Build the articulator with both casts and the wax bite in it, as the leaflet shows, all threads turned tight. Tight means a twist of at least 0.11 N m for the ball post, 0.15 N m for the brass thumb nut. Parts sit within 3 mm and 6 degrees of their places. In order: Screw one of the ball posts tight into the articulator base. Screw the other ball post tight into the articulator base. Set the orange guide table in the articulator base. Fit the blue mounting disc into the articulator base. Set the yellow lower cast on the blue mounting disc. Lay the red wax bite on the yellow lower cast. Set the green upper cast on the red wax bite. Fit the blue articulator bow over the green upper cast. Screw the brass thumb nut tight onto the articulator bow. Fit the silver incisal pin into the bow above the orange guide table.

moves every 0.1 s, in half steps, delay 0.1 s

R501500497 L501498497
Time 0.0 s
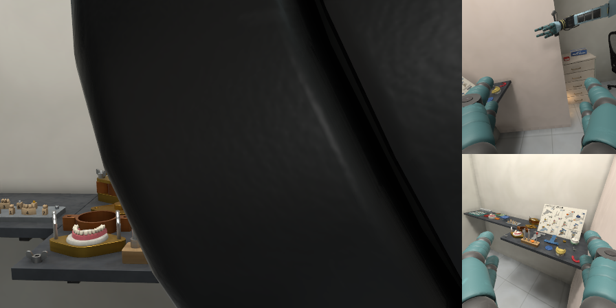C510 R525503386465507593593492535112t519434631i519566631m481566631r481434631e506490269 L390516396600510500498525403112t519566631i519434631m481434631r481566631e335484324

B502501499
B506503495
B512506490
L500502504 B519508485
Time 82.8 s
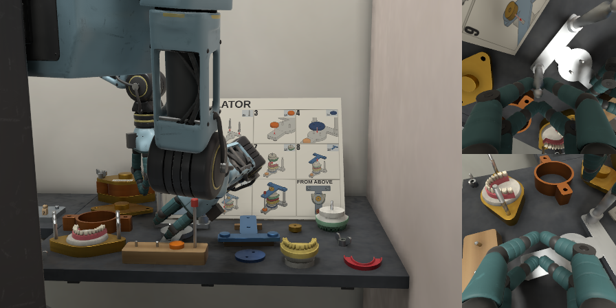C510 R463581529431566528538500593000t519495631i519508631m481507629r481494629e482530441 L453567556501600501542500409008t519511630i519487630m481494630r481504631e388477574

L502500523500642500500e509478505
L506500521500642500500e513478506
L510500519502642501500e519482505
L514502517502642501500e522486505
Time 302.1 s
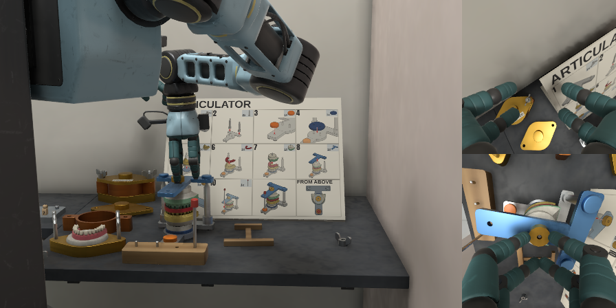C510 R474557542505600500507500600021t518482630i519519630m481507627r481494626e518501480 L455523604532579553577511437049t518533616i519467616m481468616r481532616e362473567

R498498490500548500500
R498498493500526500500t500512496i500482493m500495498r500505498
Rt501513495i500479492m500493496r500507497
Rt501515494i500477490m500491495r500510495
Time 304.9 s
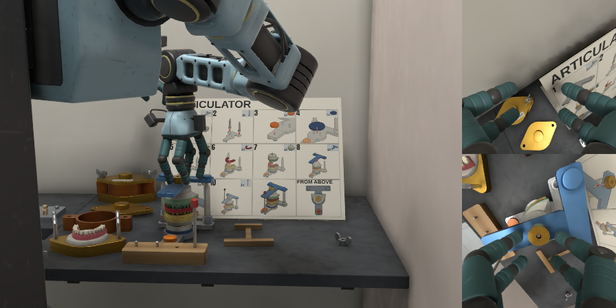C510 R474557540504600497551500586039t519472631i519528631m481524630r481476630e517504479 L455523604532579553577511437049t518533616i519467616m481468616r481532616e362473567

hold
R500480497m500501500r500498500
R499462494
R500444490502502501500m500501500r500499500
R505442478503502503500
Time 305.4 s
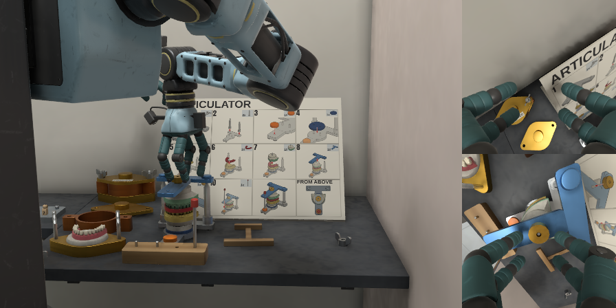C510 R473555540504600497551500586039t519472631i519527631m481527631r481473631e517503480 L455523604532579553577511437049t518533616i519467616m481468616r481532616e362473567

R515462447506504508500
R525488412510506513500
R535512381512508517500
R538522366512510520500
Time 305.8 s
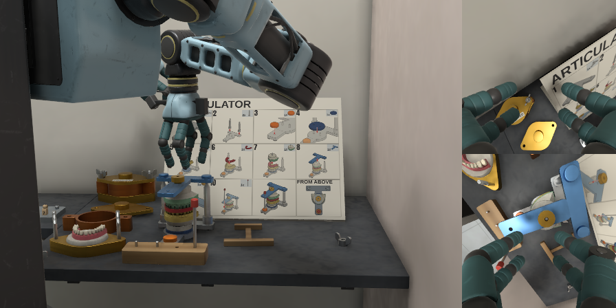C510 R475548533501600501552499585039t519472631i519527631m481527631r481472631e523504474 L455523604532579553577511437049t518533616i519467616m481468616r481532616e362473567

R538526363512510520500
R533528372510508519500
R523530403506506515500
R514534436502504510500
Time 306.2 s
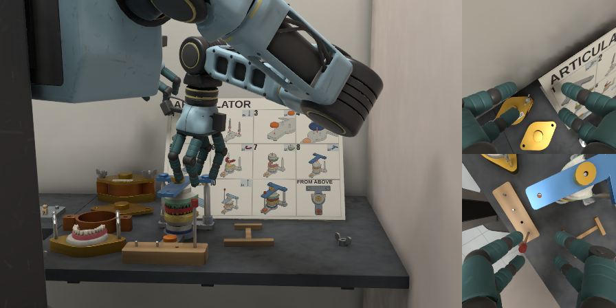C510 R481551512490599509557498582039t519472631i519527631m481527631r481472631e536510451 L455523604532579553577511437049t518533616i519467616m481468616r481532616e362473567

R508528468
R503516487
hold
hold
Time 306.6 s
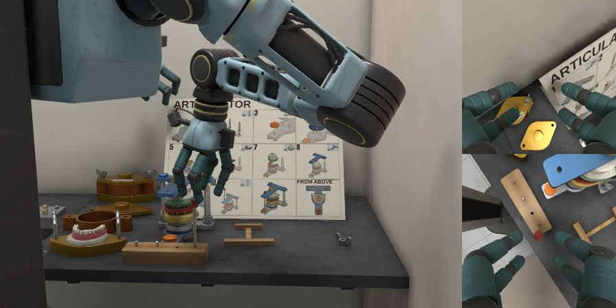C510 R483556505486598510559500581039t519472631i519527631m481527631r481472631e539511440 L455523604532579553577511437049t518533616i519467616m481468616r481532616e362473567

hold
R500500497t500505500i500496500m500496500r500504500
R501504496
R502514494i500496500r500504500
R504524493t500501500
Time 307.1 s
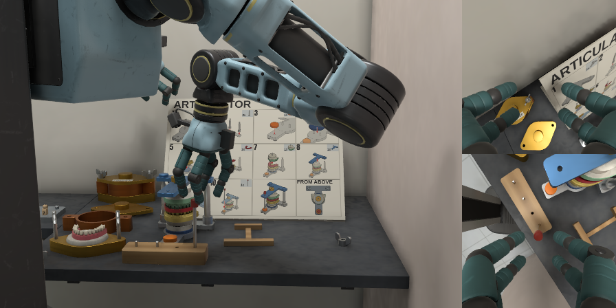C510 R483556505486598510558500581033t519476631i519525631m481525631r481475631e538511440 L455523604532579553577511437049t518533616i519467616m481468616r481532616e362473567

R504530493t500506499i500490498m500490498r500510498
R504530493t500503499i500496499m500496499r500504499
R502522494t500509498i500487497m500488497r500512497
Rt500498501i500503501m500503501r500497501
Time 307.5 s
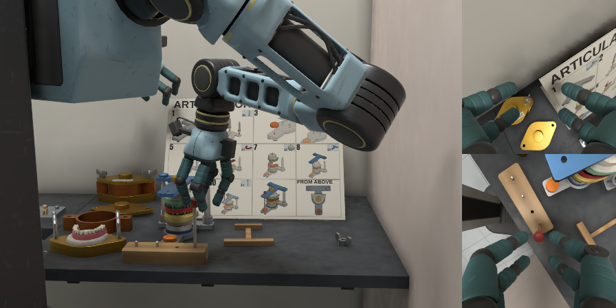C510 R483561504486598510558500581022t519480630i519519630m481519630r481481630e538512438 L455523604532579553577511437049t518533616i519467616m481468616r481532616e362473567

R500504497
Ri500507502
hold
Rt500499500
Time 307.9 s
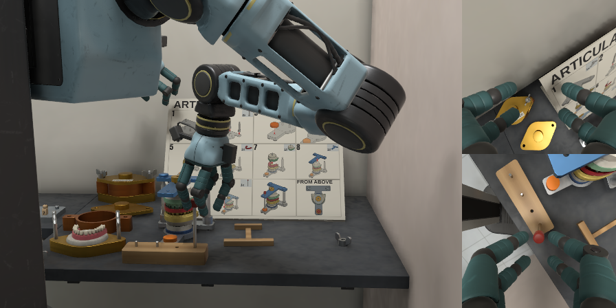C510 R484562504486599510558500581025t519479631i519520631m481520630r481480630e538513438 L455523604532579553577511437049t518533616i519467616m481468616r481532616e362473567

Rt500505500i500496500m500496500r500504500
hold
Rt500505500i500495500
Rt500505500i500495500m500496500r500504500
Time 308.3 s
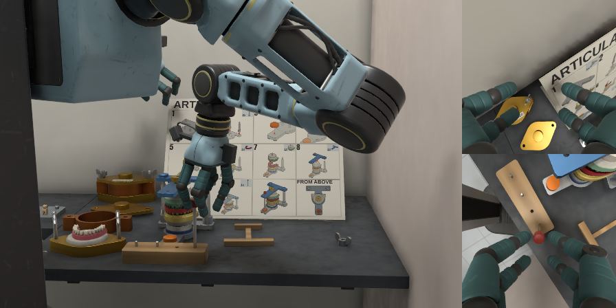C510 R484562504486598510558500581020t519483631i519518631m481518631r481482631e538513438 L455523604532579553577511437049t518533616i519467616m481468616r481532616e362473567

Rt500505500i500495500m500496500r500504500
Rt500505500i500495500r500504500
Rt500505500i500495500m500496500r500504500
Rt500500499i500501500m500496501r500504501
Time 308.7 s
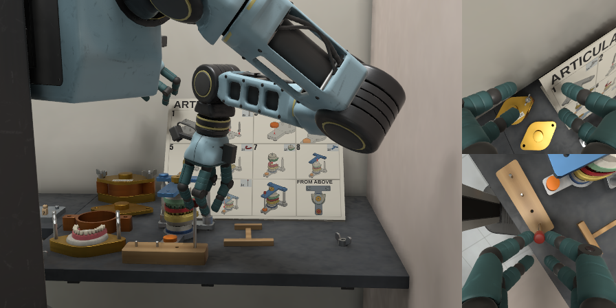C510 R484562504486598510558500581011t519487631i519514631m481514631r481486631e538513438 L455523604532579553577511437049t518533616i519467616m481468616r481532616e362473567

Rr500504501
Rt500499499i500500499m500496500r500504500
Rm500495500r500506500
Rm500495500r500506500
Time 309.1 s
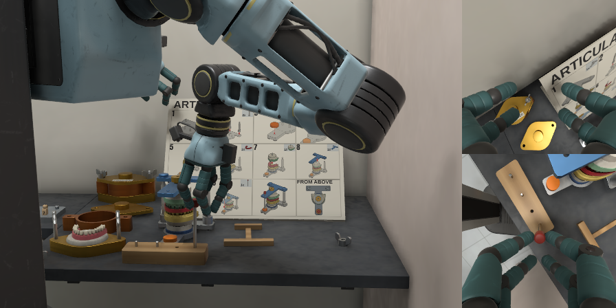C510 R484562504486598510558500581013t519487631i519515631m481510631r481490631e538513438 L455523604532579553577511437049t518533616i519467616m481468616r481532616e362473567

Rt500499500m500495500r500505500
Rt500502499i500496498m500497498r500503498
Rt500508498i500488496m500489495r500510495
Rt500512495i500481492m500483490r500517490
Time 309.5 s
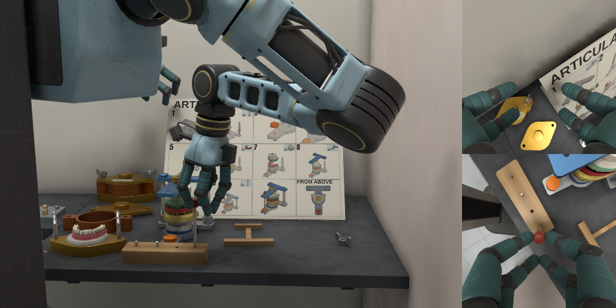C510 R484562504486598510558500581012t519487630i519514630m481507631r481494631e538513438 L455523604532579553577511437049t518533616i519467616m481468616r481532616e362473567

Rt500512495i500481492m500482490r500518490
hold
hold
R498484499e508490506
R498468499
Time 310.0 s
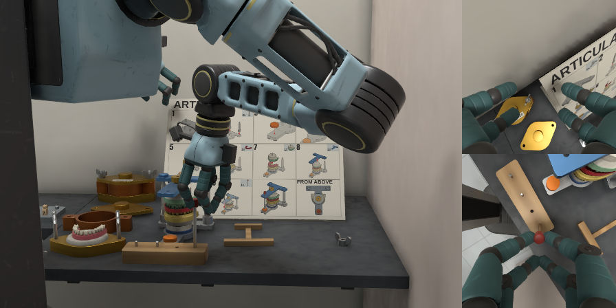C510 R484562504486598510558500581008t519489630i519513630m481505630r481495630e538513438 L455523604532579553577511437049t518533616i519467616m481468616r481532616e362473567

R500454500
R501450498
R499446502
R496440505
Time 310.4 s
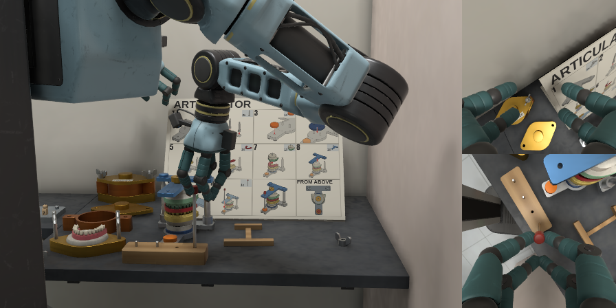C510 R484555504486598510558500581008t519489630i519513630m481505630r481495630e539510439 L455523604532579553577511437049t518533616i519467616m481468616r481532616e362473567

R486426520499502502500
R478408533
R469392550499504502500e487468595
R465380559e491436609
